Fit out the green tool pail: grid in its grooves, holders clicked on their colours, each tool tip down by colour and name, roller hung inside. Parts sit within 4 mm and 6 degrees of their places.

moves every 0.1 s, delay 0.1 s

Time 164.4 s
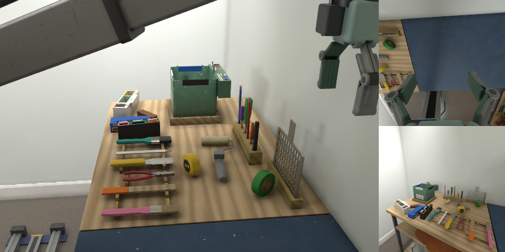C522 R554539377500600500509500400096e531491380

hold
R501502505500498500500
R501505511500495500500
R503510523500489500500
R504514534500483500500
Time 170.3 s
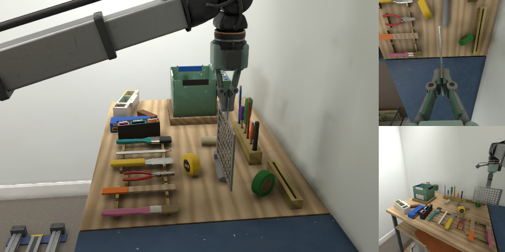C522 R519568447500600500599500511003e495518442

R485515493
R494510497
hold
hold
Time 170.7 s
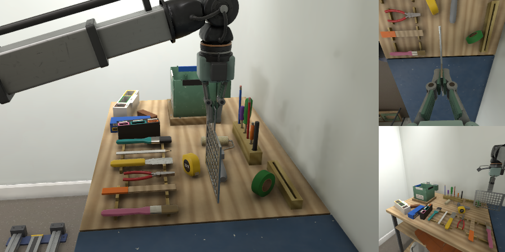C522 R515572445500600500599500511003e491522440

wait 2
R500495500e500495500
R499488500e499488500
R499479500e500480499
R500472500e500472499
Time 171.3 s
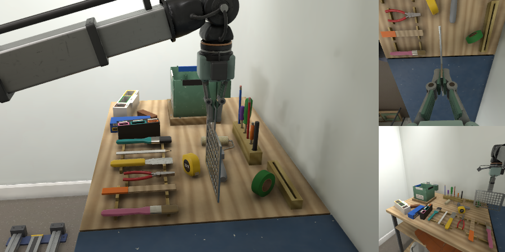C522 R515571445500600500599500511003e491520440

R500468500e500468499
R500469500e500469500
R500471500e500471500
R500471500e500471500
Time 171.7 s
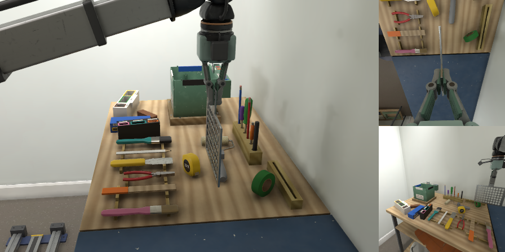C522 R515560445500600500599500511003e491510440

R500472500e500472500
R500472500e500472500
R500475500e500475500
R500480500e500479499
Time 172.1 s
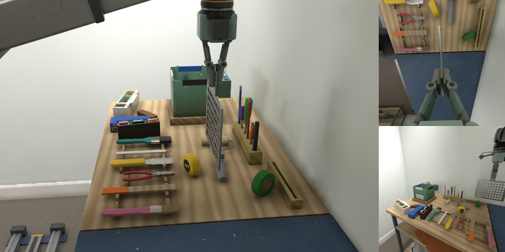C522 R515549445500600500599500511003e491498440

hold
hold
hold
hold
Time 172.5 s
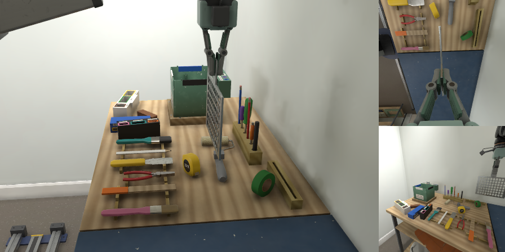C522 R515546445500600500599500511003e491495440

hold
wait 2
B500503500
B500508500
B500516500
